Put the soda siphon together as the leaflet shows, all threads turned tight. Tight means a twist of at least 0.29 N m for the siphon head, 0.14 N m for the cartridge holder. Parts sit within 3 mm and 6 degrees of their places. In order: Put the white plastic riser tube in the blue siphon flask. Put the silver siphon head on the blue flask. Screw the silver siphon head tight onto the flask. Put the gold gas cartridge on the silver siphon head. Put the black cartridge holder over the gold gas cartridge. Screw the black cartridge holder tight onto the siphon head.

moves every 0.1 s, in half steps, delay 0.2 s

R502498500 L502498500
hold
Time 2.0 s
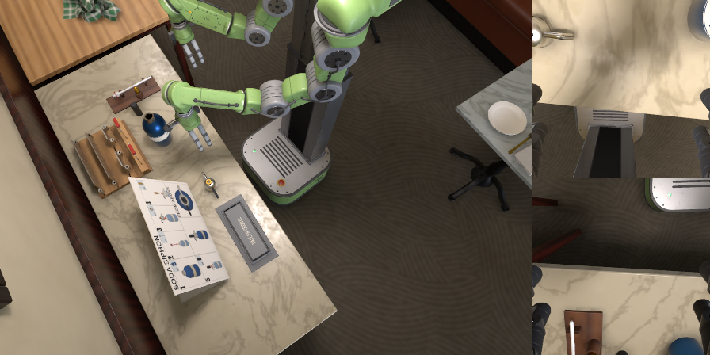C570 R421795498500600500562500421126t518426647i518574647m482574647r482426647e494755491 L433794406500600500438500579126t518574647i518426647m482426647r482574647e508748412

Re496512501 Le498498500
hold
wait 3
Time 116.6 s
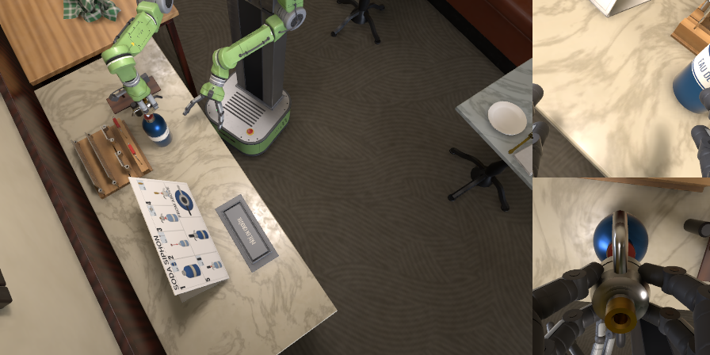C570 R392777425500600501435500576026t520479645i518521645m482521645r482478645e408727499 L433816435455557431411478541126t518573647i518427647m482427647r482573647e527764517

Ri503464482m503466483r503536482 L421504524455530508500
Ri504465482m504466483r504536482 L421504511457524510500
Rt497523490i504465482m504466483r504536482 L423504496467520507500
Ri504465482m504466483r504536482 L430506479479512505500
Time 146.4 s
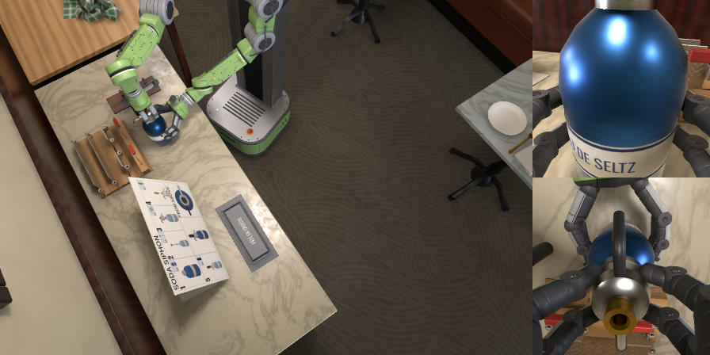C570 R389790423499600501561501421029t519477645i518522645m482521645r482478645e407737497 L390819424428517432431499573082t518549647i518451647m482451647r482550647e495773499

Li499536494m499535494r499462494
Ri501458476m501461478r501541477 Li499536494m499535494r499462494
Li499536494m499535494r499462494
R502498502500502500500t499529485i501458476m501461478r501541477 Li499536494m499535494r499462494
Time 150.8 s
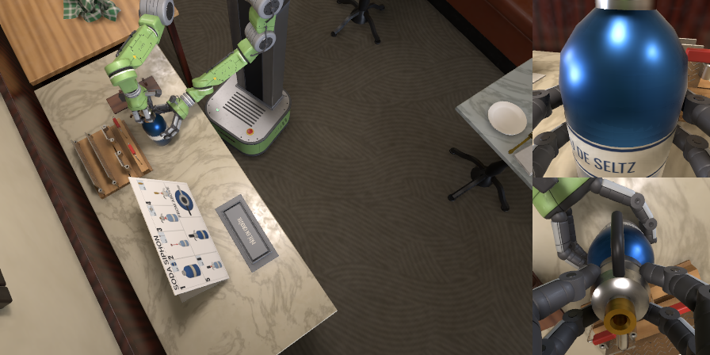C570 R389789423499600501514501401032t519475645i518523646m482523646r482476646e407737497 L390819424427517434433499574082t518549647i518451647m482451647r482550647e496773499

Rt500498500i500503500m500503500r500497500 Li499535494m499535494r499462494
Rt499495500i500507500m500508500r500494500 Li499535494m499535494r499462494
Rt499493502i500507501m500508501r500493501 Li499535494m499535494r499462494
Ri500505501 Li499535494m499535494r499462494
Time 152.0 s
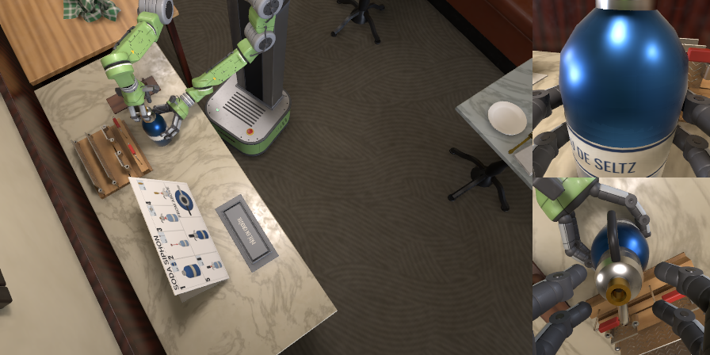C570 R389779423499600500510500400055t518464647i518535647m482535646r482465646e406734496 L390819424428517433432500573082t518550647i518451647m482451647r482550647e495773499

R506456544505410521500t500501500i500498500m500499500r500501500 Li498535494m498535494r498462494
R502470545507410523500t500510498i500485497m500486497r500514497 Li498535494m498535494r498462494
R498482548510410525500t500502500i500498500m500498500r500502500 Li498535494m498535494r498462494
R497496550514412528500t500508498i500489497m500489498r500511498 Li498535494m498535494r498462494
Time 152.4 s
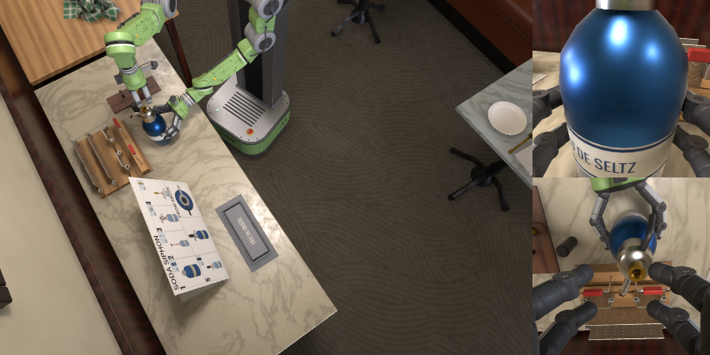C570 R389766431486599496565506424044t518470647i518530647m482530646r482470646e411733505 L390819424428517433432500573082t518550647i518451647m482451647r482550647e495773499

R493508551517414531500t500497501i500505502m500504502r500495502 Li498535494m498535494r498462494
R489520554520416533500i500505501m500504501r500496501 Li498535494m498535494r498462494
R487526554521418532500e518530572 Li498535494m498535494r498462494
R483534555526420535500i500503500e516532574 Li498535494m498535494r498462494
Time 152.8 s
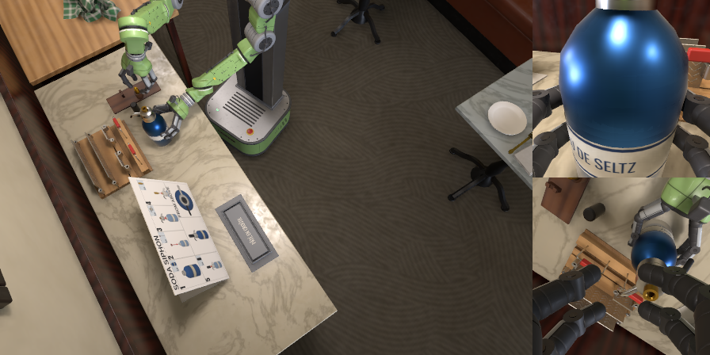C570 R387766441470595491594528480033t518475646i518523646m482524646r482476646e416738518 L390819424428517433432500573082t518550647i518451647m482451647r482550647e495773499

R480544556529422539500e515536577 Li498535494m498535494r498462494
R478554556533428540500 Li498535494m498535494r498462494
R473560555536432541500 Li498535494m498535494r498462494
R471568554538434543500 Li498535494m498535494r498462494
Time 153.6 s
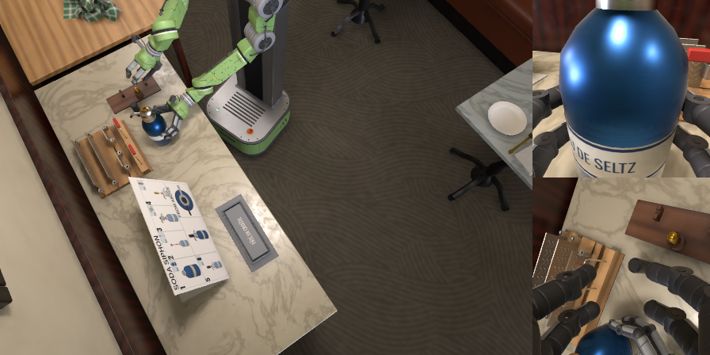C570 R376789463434574483531547583040t518472647i518528646m482528646r482472646e421753552 L390819424428517433432500573082t518550647i518451647m482451647r482550647e495772499

R474588549549454546500 Li498535494m498535494r498462494
R480576539542464540500 Li498535494m498535494r498462494
R488556529531476528500 Li498535494m498535494r498462494
R493530516518486516500 Li498535494m498535494r498462494
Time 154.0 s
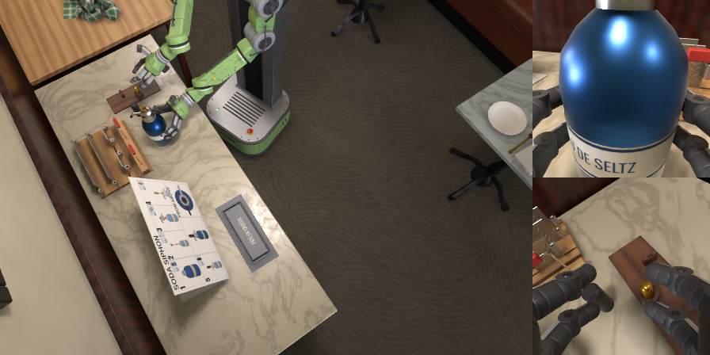C570 R369807473419556480486515598040t518472647i518528646m482528646r482472646e422758562 L390819424428517433432500573082t518550647i518451647m482451647r482550647e495772499

R497512507508494507500 Li498535494m498535494r498462494
Li498535494m498535494r498462494
Li498535494m498535494r498462494
Rt500501500i500499500m500499500r500501500 Li498535494m498535494r498462494
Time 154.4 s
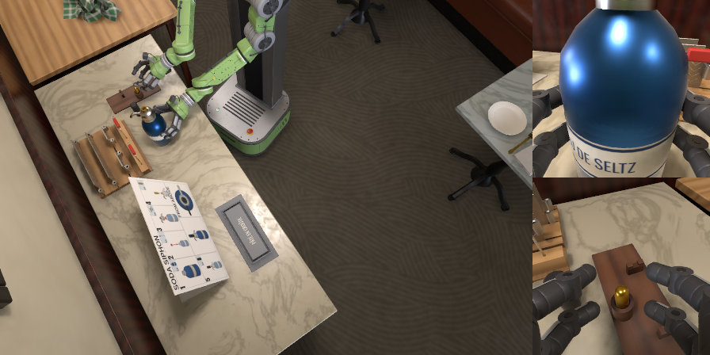C570 R367813476416550478476502597040t518472647i518528646m482528646r482472646e422759563 L390819424428517433432500573082t518550647i518451647m482451647r482550647e495772499

R496504501500502500500t500505500i500495500m500495500r500505500 Li498535494m498535494r498462494
R487514497 Li498535494m498535494r498462494
R480522494502502500500t500502500i500497500m500497500r500503500 Li498535494m498535494r498462494
R478526495t500509497i500487496m500487496r500513496 Li498535494m498535494r498462494
R478528495t500501500i500499500m500499500r500501500 Li498535494m498535494r498462494
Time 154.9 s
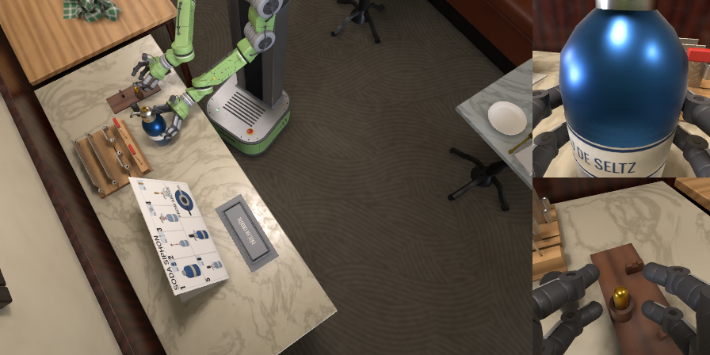C570 R365815475416550479477502597032t518477647i518524646m482524646r482476646e422760561 L390819424428517433432500573082t518550647i518451647m482451647r482550647e495772499

R480526494r500498501 Li498535494m498535494r498462494
R483520498 Li498535494m498535494r498462494
R487514499 Li498535494m498535494r498462494
R494508499t500499500 Li498535494m498535494r498462494
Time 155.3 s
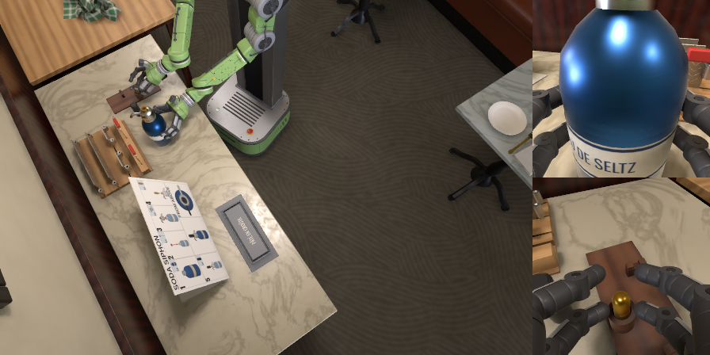C570 R361821474416550480478501597027t518478646i518521646m482521646r482479646e421761557 L390819424428517433432500573082t518550647i518451647m482451647r482550647e495772499

Li498535494m498535494r498462494
Li498535494m498535494r498462494
Rt500501500i500499500r500501500 Li498535494m498535494r498462494
Rt500505500i500496500m500496500r500505500 Li498535494m498535494r498462494
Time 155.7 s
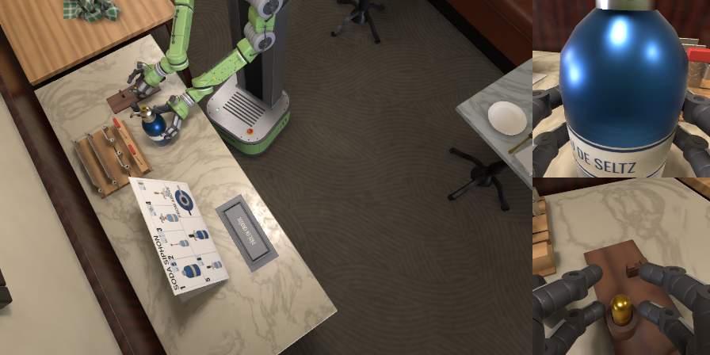C570 R359823474416550480477501597029t518477647i518523646m482522646r482477647e421762557 L390819424428517433432500573082t518550647i518451647m482451647r482550647e495772499

Li498535494m498535494r498462494
Rt500505500i500496500m500496500r500505500 Li498535494m498535494r498462494
Rt500505500i500496500m500496500r500505500 Li498535494m498535494r498462494
Rt500504500i500496500m500496500r500505500 Li498535494m498535494r498462494
Ri500496500m500496500 Li498535494m498535494r498462494
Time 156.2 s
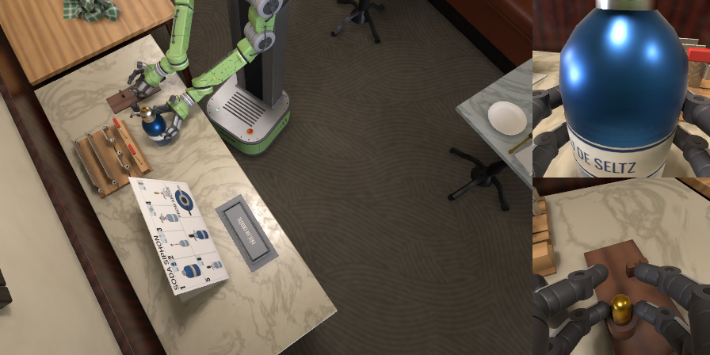C570 R359823474416550480477501597018t518484647i518518646m482518646r482483647e421762557 L390819424428517433432500573082t518550647i518451647m482451647r482550647e495772499

Rt500503499i500495499m500495499r500506498 Li498535494m498535494r498462494
Rt500509496i500487494m500486494r500515493 Li498535494m498535494r498462494
Rt500513494i500482491m500480491r500521490 Li498535494m498535494r498462494
Rt500509496i500487494m500482492r500518492 Li498535494m498535494r498462494
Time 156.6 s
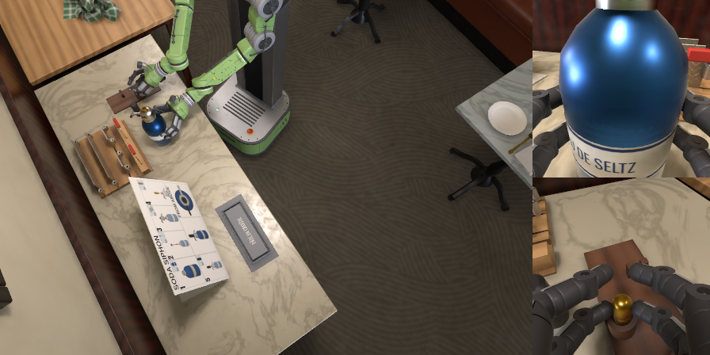C570 R359823474416550480477501597010t518487646i518513646m482516647r482485647e421762557 L390819424428517433432500573082t518550647i518451647m482451647r482550647e495772499

Rt500503498i500495498m500485493r500516493 Li498535494m498535494r498462494
Rt500493504i500509505m500500501r500499501 Li498535494m498535494r498462494
Ri500508505m500498501r500500501 Lt501480498i498535494m498535494r498462494
Rt500495503 Li498535494m498535494r498462494
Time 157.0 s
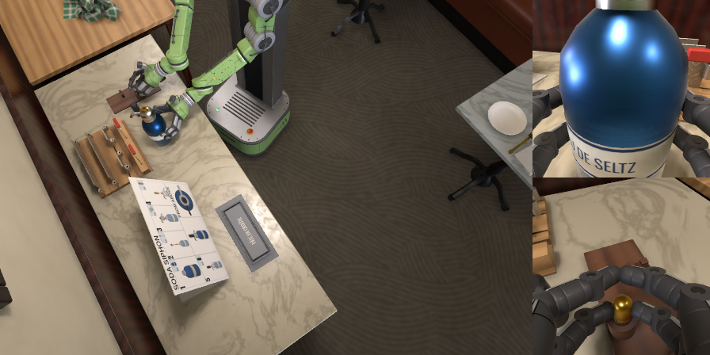C570 R359823474416550480477501597000t518492644i518506643m482516646r482486646e421762557 L390819424428517433432500573082t518550647i518451647m482451647r482550647e495772499

Ri500503501m500496500 Li498535494m498535494r498462494
Lt500480499i498535495m498535494r498462494
Rm500496499r500503499 Li498535495m498535494r498462494
Rm500496499 Li498535494m498534494r498462494
Rm500495499r500504499 Li498535494m498535494r498462494
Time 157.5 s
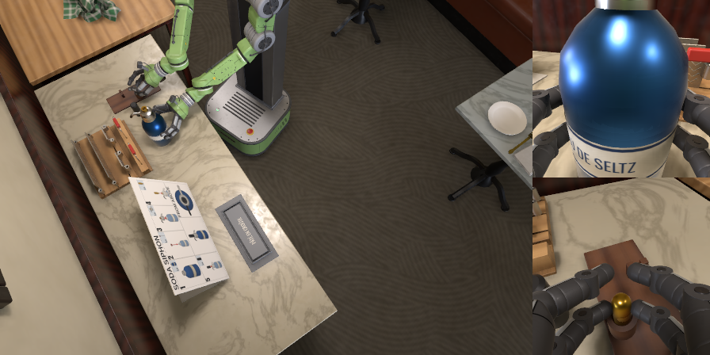C570 R359823474416550480477501597010t518487647i518513647m482515648r482484648e421762557 L390819424428517433432500573082t519550647i518451647m482452647r482550647e495772499

Li498535494m498535494r498462494
R502494502m500495498r500505498 Li498535494m498535494r498462494
R502480502 Li498535494m498535494r498462494
R502460500r500506498 Li498535494m498535494r498462494
R502436500m500495498r500506498 Li498535494m498535494r498462494
R507418496502498498500 Li498535494m498535494r498462494
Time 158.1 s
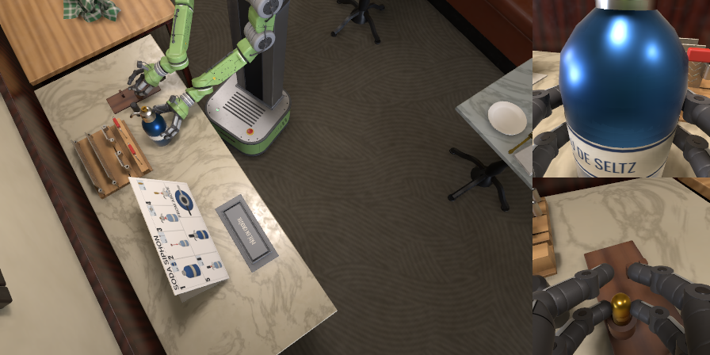C570 R359821474416550480477501597010t518487647i518513647m482515647r482484647e421761557 L390819424428517433432500573082t519550647i518451647m482452647r482550647e495772499

R517404484501492494500r500507497 Li498535494m498535494r498462494
R524396470502486489500m500494497 Li498535494m498535494r498462494
R531394462501482487500r500507497 Li498535494m498535494r498462494
R537396455501480487500r500507497e500464490 Li498535494m498535494r498462494e500502500
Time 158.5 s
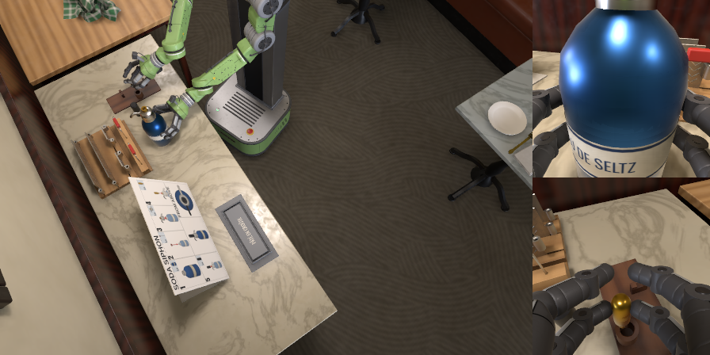C570 R362802471419553476473501596011t518487647i518514647m482515647r482485647e422756561 L390819424428517433432500573082t519550647i518451647m482452647r482550647e495772499

R540400450501478487500m500493498 Li498535494m498535494r498462494
R541402446501474487500r500508498 Li498535494m498535494r498462494
R544406441499470488500 Li498535494m498535494r498462494
R545412437498468492500m500492497 Li498535494m498535494r498462494
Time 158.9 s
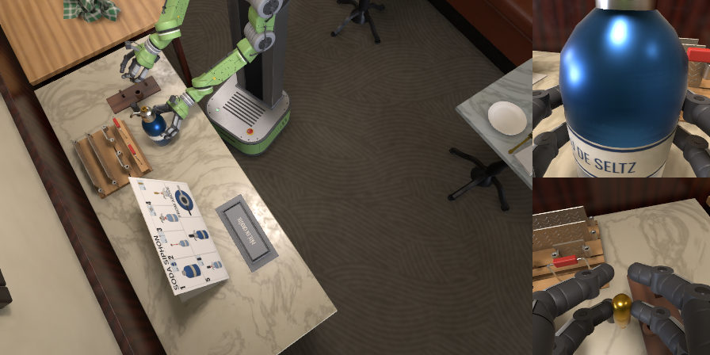C570 R370781460429561465458504591011t518487647i518513647m482515647r482485646e421749558 L390819424428517433432500573082t519550647i518451647m482452647r482550647e495772499

R546422428497464497500 Li498535494m498535494r498462494
R544434421494460501500m500491497r500508497 Li498535494m498535494r498462494
R544452410492456510500 Li498535494m498535494r498462494
R540472405490456519500m500491497r500509497 Li498535494m498535494r498462494
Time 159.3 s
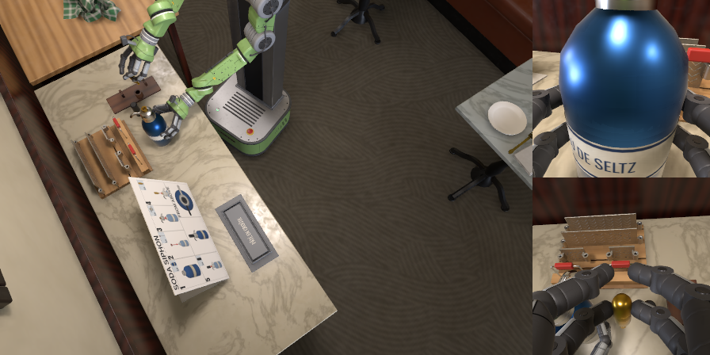C570 R378765447441564451440507580011t518487647i518514647m482515647r482485647e421745552 L390819424428517433432500573082t519550647i518451647m482452647r482550647e495772499

R534498413489460523500 Li498535494m498535494r498462494
R524516433488468521500 Li498535494m498535494r498462494
R515526466492482512500m500490497 Li498535494m498534494r498462494
R505524493r500510496 Li498535494m498534494r498462494
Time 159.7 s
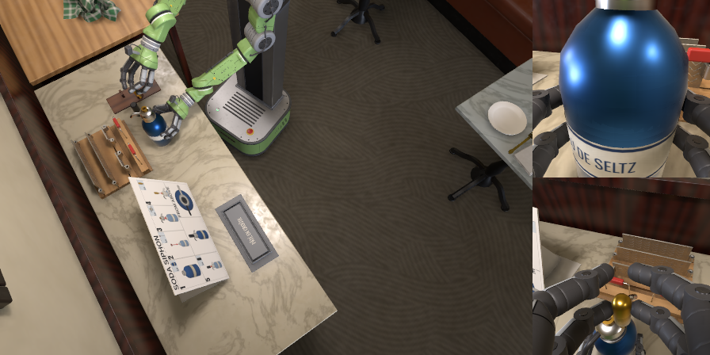C570 R387759425453553429417501556011t518487647i518514647m482515647r482485647e421746543 L390819424428517433432500573082t519550647i518451647m482452647r482550647e495772499

R500514502 Li498535494m498534494r498462494
Li498535494m498534494r498462494
Rm500489496 Li498535494m498534494r498462494
Li498535494m498534494r498462494
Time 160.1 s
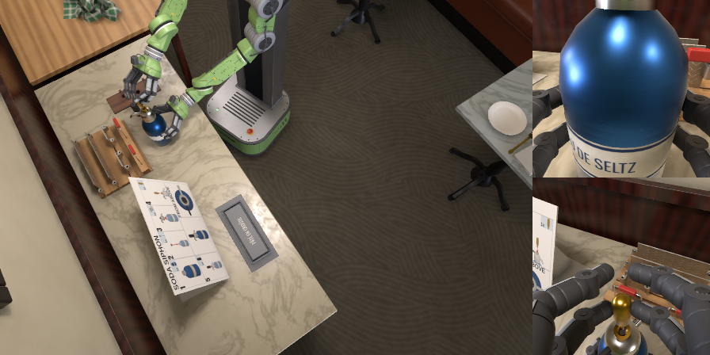C570 R388763422455550426414499551011t518487647i518514647m482515647r482486647e421748544 L390819424428517433432500573082t519550647i518451647m482452647r482550647e495772499

R503500503r500510496 Li498535495m498534495r498462495
R504504507498500500500 Li498535495m498534495r498462495
R506506509496500501500r500511496 Li498535494m498534494r498462494
R504508507m500488496 Lt500479498i498536494m498535493r498460493
R503510503498500502500 Li498536494m498536493r498460493
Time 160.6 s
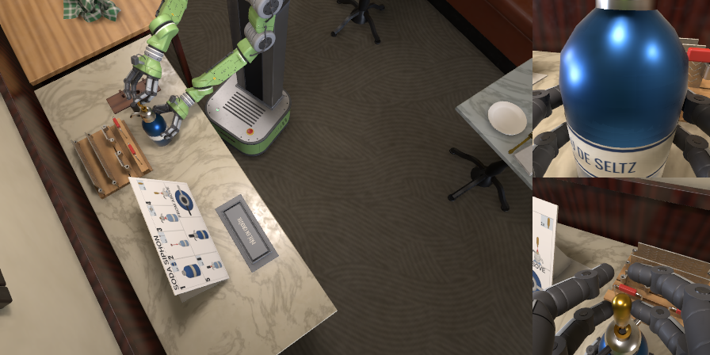C570 R388763422455550426414500551011t518487647i518514647m482515647r482486647e421748544 L390819424428517433432500573082t519550647i518451647m482452647r482550647e495772499

R500510502m500488495 Li498536495m498535494r498460494
R502510502r500511495 Li498536495m498535494r498461494
R500510502m500488495 Li498535495m498535494r498461494
R501510504m500488495r500512495 Li498535495m498535494r498461494
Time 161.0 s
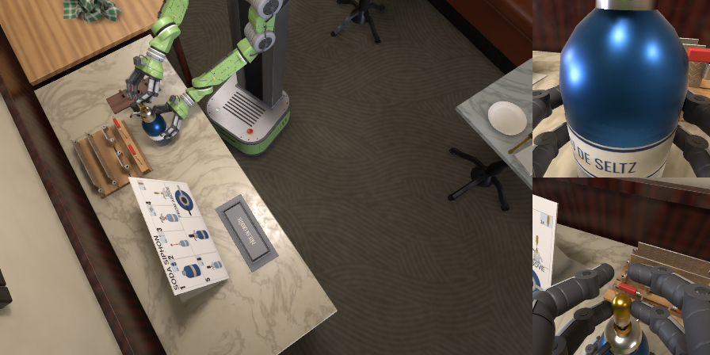C570 R389766423455548425414500551011t518487647i518514647m482514647r482486647e421750546 L390819424428517433432500573082t518550647i518451647m482452647r482550647e495772499

R501510504 Li498535495m498535494r498461494
R502510502m500488495 Li498535495m498535494r498461494
R502506502 Li498535495m498535494r498461494
Rr500513495 Li498535495m498535494r498461494
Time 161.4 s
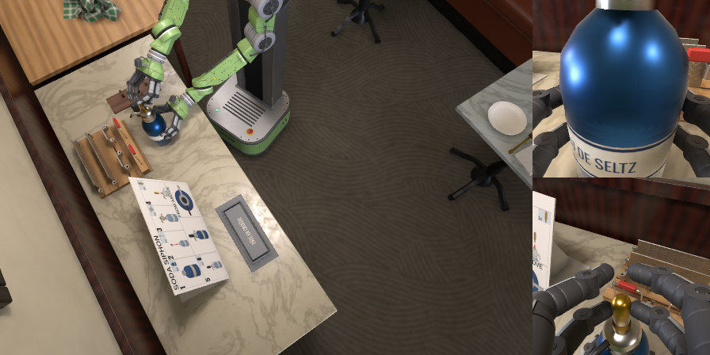C570 R388768423455548425414500551011t518487647i518514647m482514647r482485647e421750546 L390819424428517433432500573082t518550647i518451647m482452647r482550647e495772499

Li498535495m498535494r498461494
Li498535495m498535494r498461494
Rt500499499i500501500 Li498535495m498535494r498461494
Rt500493500i500506500m500494496r500507496 Li498535495m498535494r498461494
Rt500491500i500508500m500498496r500503496 Li498535495m498535494r498461494
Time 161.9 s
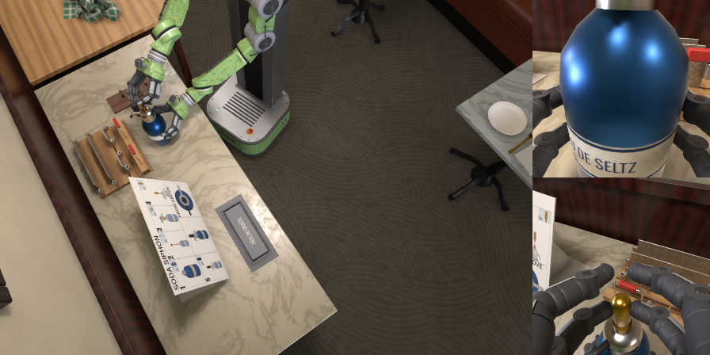C570 R389768423455548425414500551011t518487647i518514647m482514647r482485647e421750546 L390819424428517433432500573082t518550647i518451647m482452647r482550647e495772499

Ri500507500m500499497r500502497 Li498535495m498535494r498461494
Rm500500498r500501498 Li498535495m498535494r498461494
Rm500501499r500499499 Li498535495m498534494r498461494
Rm500502500r500498500 Li498535495m498535494r498461494
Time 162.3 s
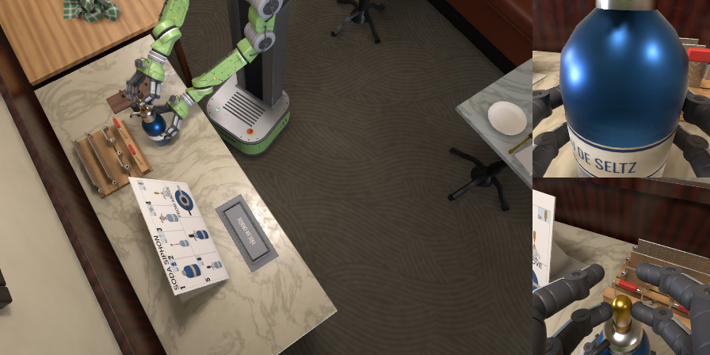C570 R389769423455548425414500551027t518478647i518521647m482516644r482485644e421750546 L390819424428517433432500573082t518550647i518451647m482452647r482550647e495772499

R506488507t500496500i500504500m500507501r500493501 Li498535495m498535494r498461494
R509472514m500508502r500491502 Li498535495m498535494r498461494
R509454531499500496500m500508502r500492502 Li498535495m498534494r498461494
R507444550500502490500m500504502 Li498535495m498535494r498461494
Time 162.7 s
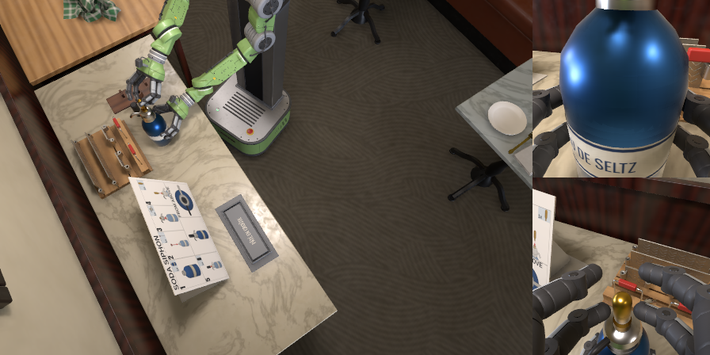C570 R389767424455548425414500551031t518476647i518523647m482520644r482481645e421750547 L390819424428517433432500573082t518550647i518451647m482452647r482550647e495772499

R482470566503506477500t500498500i500503500m500504501r500496501 Li498535495m498535494r498461494
R447514575506510462500t500498500 Li498535495m498535494r498461494
R431556569520510461500 Li498535495m498535494r498461494
R436580551538504469500 Li498535495m498535494r498461494
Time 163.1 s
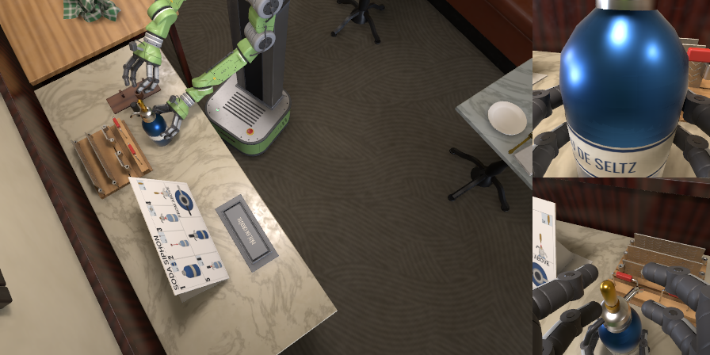C570 R387761435459554427416510554037t518473647i518526647m482526646r482474646e421748553 L390819424428517433432500573082t518550647i518451647m482452647r482550647e495772499

R444592535550498477500m500501500r500499500 Li498535495m498535494r498461494
R450596525555494482500 Li498535495m498535494r498461494
R456600522556490484500 Li498535495m498535494r498461494
R460604521555488482500 Li498535495m498534494r498461494
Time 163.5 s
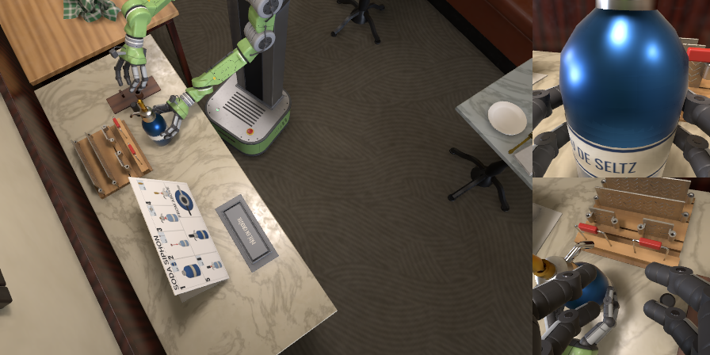C570 R374779446473580447420512559040t518472647i518528647m482528646r482473647e418745552 L390819424428517433432500573082t518550647i518451647m482452647r482550647e495772499

R459604519555486480500 Li498535495m498534494r498461494
R459602517552486476500 Li498535495m498534494r498461494
R466584514541490481500 Li498535495m498535494r498461494
R477558509528492486500 Li498535495m498535494r498461494
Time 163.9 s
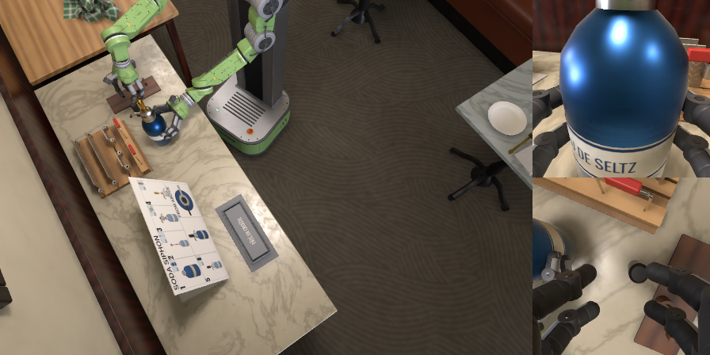C570 R365802451490598482415501553040t518472647i518528647m482528647r482472647e408741534 L390819424428517433432500573082t518550647i518451647m482452647r482550647e495772499

R489530507517496492500 Li498535495m498534494r498461494
R497508505505498497500 Li498535495m498534494r498461494
Li498535495m498534494r498461494
Li498535495m498534494r498461494
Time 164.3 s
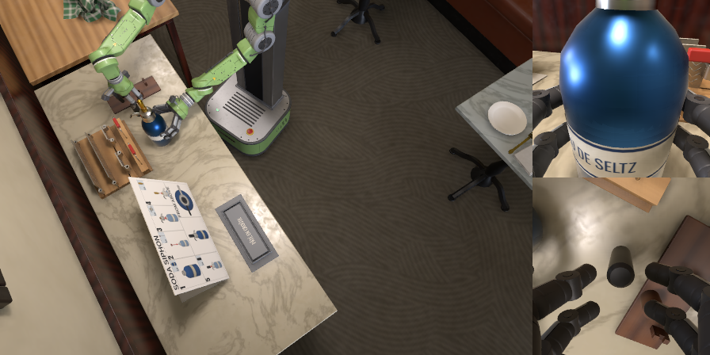C570 R361814453501600501413501549040t518472647i518528647m482528647r482472647e398737519 L390819424428517433432500573082t518550647i518451647m482452647r482550647e495772499

Rt500502500i500499500m500499500r500501500 Li498535495m498535494r498461494
R502510500t500506500i500495500m500495500r500505500 Li498535495m498535494r498461494
R502524498 Li498535495m498535494r498461494
R502534500498500502500i500495500m500495500r500505500 Li498535495m498534494r498461494
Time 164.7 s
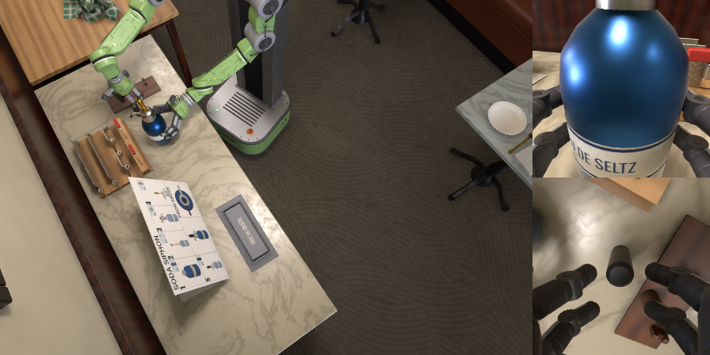C570 R361814453501600500413501549038t518473647i518528647m482528647r482473647e398737519 L390819424428517433432500573082t518550647i518451647m482452647r482550647e495772499

R502538500t500505499i500494499m500494499r500506499 Li498535495m498534494r498461494
R502540502t500500499i500499500m500499500r500501500 Li498535495m498534494r498461494
R502538500t500499500 Li498535495m498535494r498461494
R502532502 Li498535495m498534494r498461494
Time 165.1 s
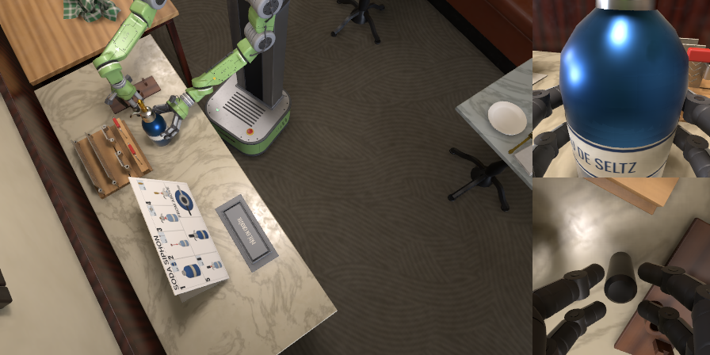C570 R361823452500600500413500549025t518480646i518521646m482521646r482479646e397740518 L390819424428517433432500573082t518550647i518451647m482452647r482550647e495772499

R502524502 Li498535495m498534494r498461494
R502512502 Li498535495m498534494r498461494
Li498535495m498534494r498461494
Li498535495m498534494r498461494
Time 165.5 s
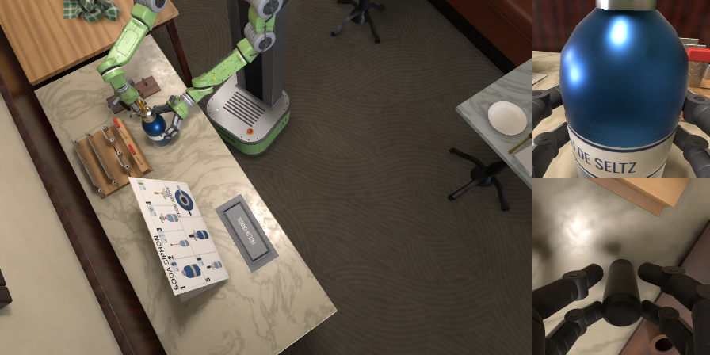C570 R361829452500600500413500549028t518478647i518522647m482522646r482478646e397742517 L390819424428517433432500573082t518550647i518451647m482452647r482550647e495772499

Rt500501500i500499500m500499500r500501500 Li498535495m498534494r498461494
Rt500505500i500495500m500495500r500505500 Li498535495m498534494r498461494
Li498535495m498534494r498461494
Rt500505500i500495500m500495500r500505500 Li498535495m498534494r498461494
Rt500505500i500495500m500495500r500505500 Li498535495m498534494r498461494
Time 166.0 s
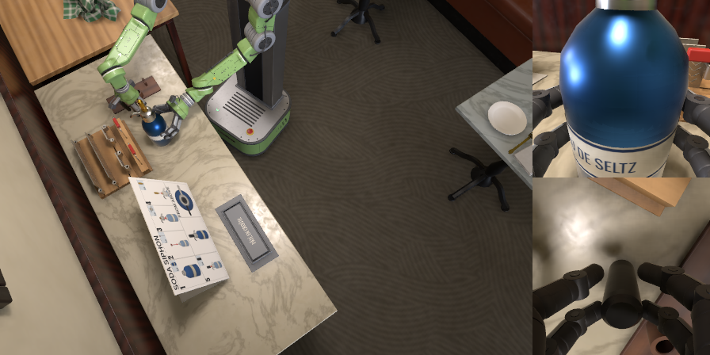C570 R361829452500600499413500549025t518479647i518521647m482521646r482479646e397742517 L390819424428517433432500573082t518550647i518451647m482452647r482550647e495772499

Rt500505500i500495500m500495500r500505500 Li498535495m498534494r498461494
Rt500505500i500495500m500495500r500505500 Li498535495m498534494r498461494
Rt500504500i500495500m500495500r500505500 Li498535495m498534494r498461494
Rt500505498i500492497m500492497r500508497 Li498535495m498534494r498461494
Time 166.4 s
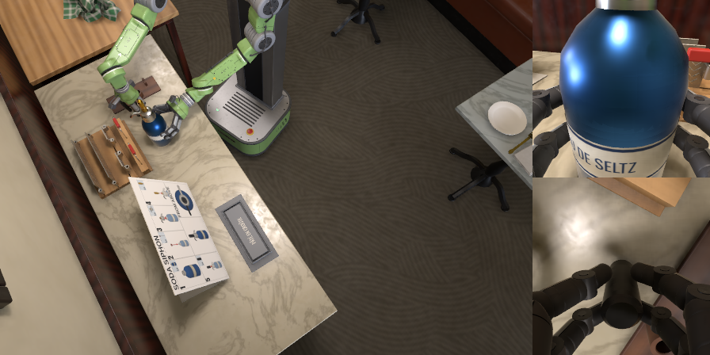C570 R361829452500600499413500549012t518486647i518515647m482515646r482485647e397742517 L390819424428517433432500573082t518550647i518451647m482452647r482550647e495772499

Rt500513493i500480490m500480490r500520490 Li498535495m498534494r498461494
Rt500518490i500474485m500474485r500526485 Li498535495m498534494r498461494
Rt500514492i500480489m500480489r500520489 Li498535495m498534494r498461494
Rt499514493i500481490m500480490r500520490 Li498535495m498534494r498461494
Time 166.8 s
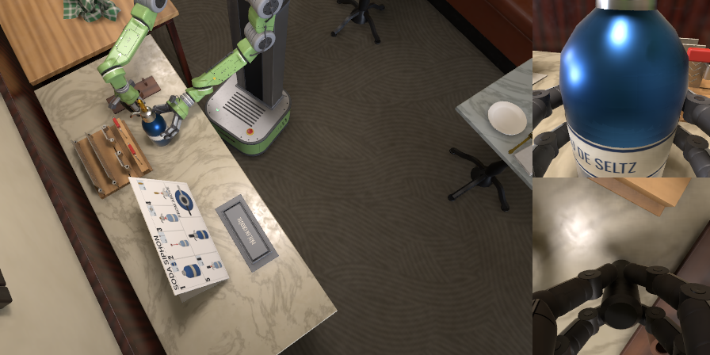C570 R361829452500600500413500549000t519492645i518508645m482508645r482492645e397742517 L390819424428517433432500573082t518550647i518451647m482452647r482550647e495772499

Ri500479489m500479489r500521489 Li498535495m498534494r498461494
Rt499514493r500522488 Li498535495m498534494r498461494
Rt499513494r500521489 Li498535495m498534494r498461494
R500486502 Li498535495m498534494r498461494
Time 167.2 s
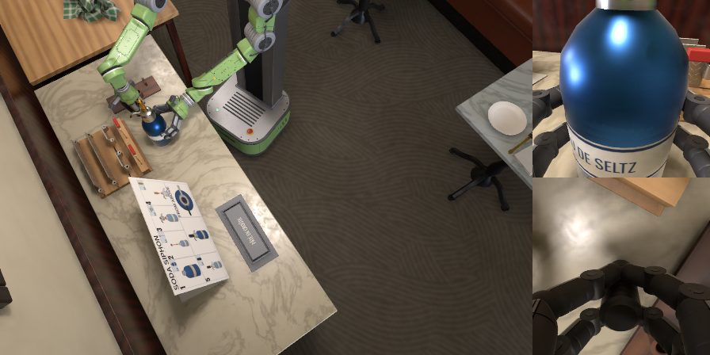C570 R361829452500600499413500549000t519493644i518507644m482507644r482492644e397742517 L390819424428517433432500573082t518550647i518451647m482452647r482550647e495772499

R500466502t499511495i500482491m500482491r500520490 Li498535495m498534494r498461494
R504436501t499510495i500484492m500483492r500518491e503476505 Li498535495m498534494r498461494
R510410500500498500500t499508496i500485493m500485493r500516493e508464507 Li498535495m498534494r498461494e498502498
R514388497500496500500t499507497i500487494m500487494r500514494 Li498535495m498535495r498461494
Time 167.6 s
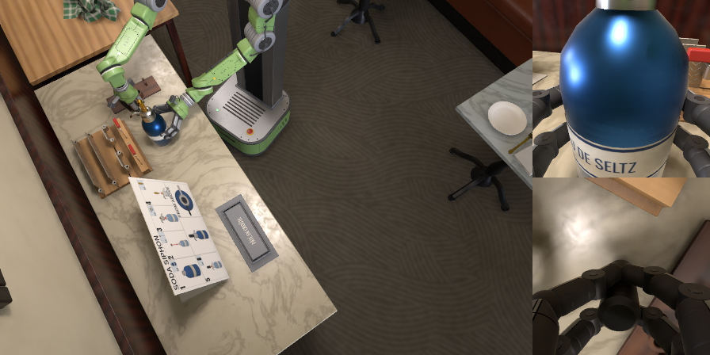C570 R361824452500600499413500549000t520494644i518506644m482507644r482492645e398740519 L390819424428517433432500573082t518550647i518451647m482452647r482550647e495772499

R520378496502496500500t499506497i500488494m500488494r500513494 Li498535495m498535495r498461494
R525372490500494500500t499506497i500490495m500489495r500512494 Li498535495m498535494r498461494
R528374488500494500500t499505498i500491496m500491496r500511495e508460492 Li498535495m498535494r498461494
R529374481500494500500t499504498r500510496 Li498535495m498535494r498461494
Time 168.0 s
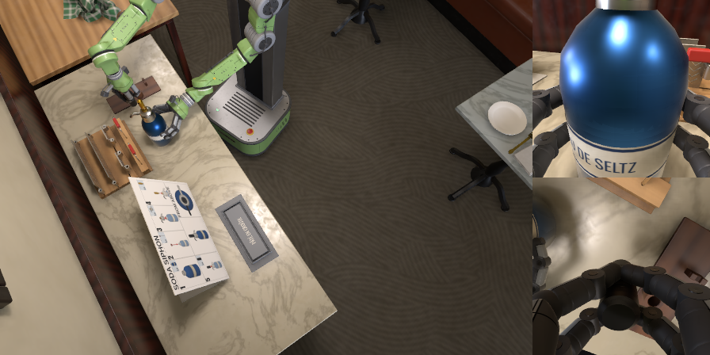C570 R363804452499600499412500547000t520494645i518507644m482507645r482492645e400733520 L390819424428517433432500573082t518550647i518451647m482452647r482550647e495773499

R531376475498494500500i500492497m500492496 Li498535495m498535494r498461494
R536378467494496501500t499504498i500493497r500509496 Li498535495m498535494r498461494
R541382462492498502500m500493497e508454472 Li498535495m498535494r498461494
R545390453494498501500t499503498e508454461 Li498535495m498535494r498461494
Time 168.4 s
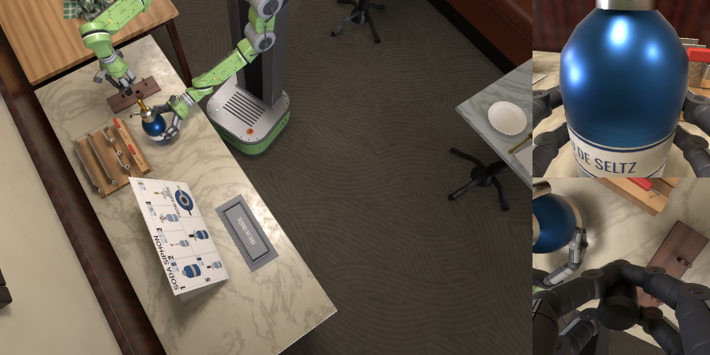C570 R369777447499600497410500543000t520493645i518507645m482508645r482491645e402723519 L390819424428517433432500573082t518550647i518451647m482452647r482550647e495773499

R551400444494494501500 Li498535495m498535494r498461494
R562430429502482500500t499504498e511446430 Li498535495m498535494r498461494
R571468415514470497500t499505498i500491496m500490495r500511495e511450401 Li498535495m498535494r498461494
R557500432516472497500t499507497i500488495m500488494r500513494e510470416 Li498535495m498535494r498461494
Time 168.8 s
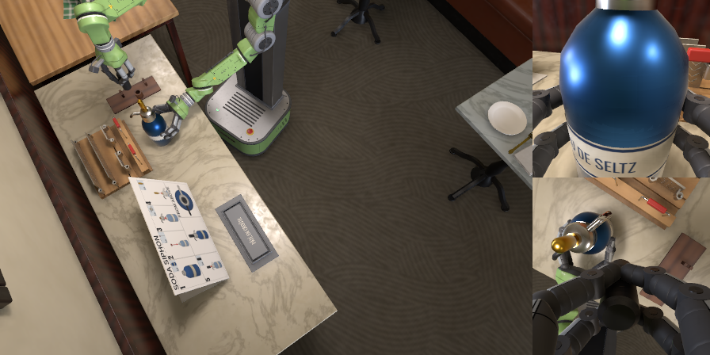C570 R379752435497600492408501539000t520493644i518507645m482508645r482491645e405710508 L390819424428517433432500573082t518550647i518451647m482452647r482550647e495773499

R530518469508484498500 Li498535495m498535494r498461494
R509520496t499507497r500514494 Li498535495m498535494r498461494
R499508506i500489495r500513494 Li498535495m498535494r498461494
R497500507498500498500 Li498535495m498535494r498461494
